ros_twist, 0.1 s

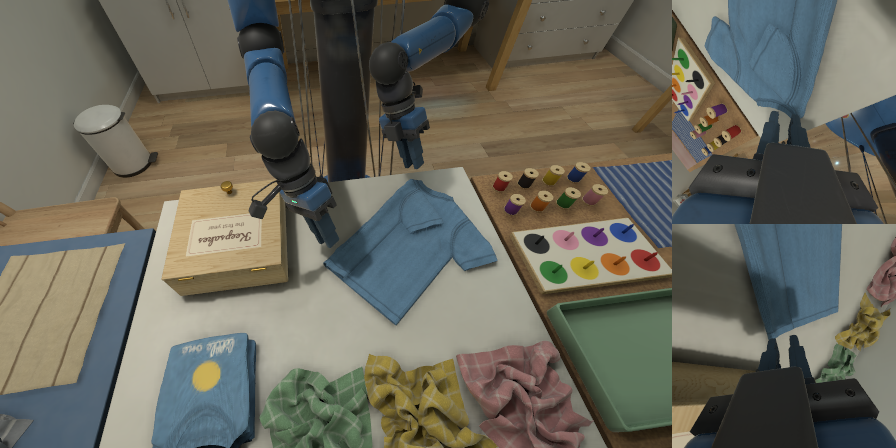R 498 -121 90, 34 29 -89, 68 58 45, 17. L 315 104 90, 34 29 -90, -69 -58 -45, 17. Base. Camera 840 -125 609, -58 4 -81, 12 99 -4

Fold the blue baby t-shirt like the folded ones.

right_twist: {linear: {x: 0.089, y: 0.072, z: 0.043}, angular: {x: -0.22, y: 0.26, z: -0.01}}
right_gripper: {position: 0.020}
left_twist: {linear: {x: 0.145, y: 0.068, z: 0.040}, angular: {x: -0.23, y: 0.28, z: 0.00}}
left_gripper: {position: 0.023}
cmd_vel: {linear: {x: 0.000, y: 0.000}, angular: {z: 0.00}}
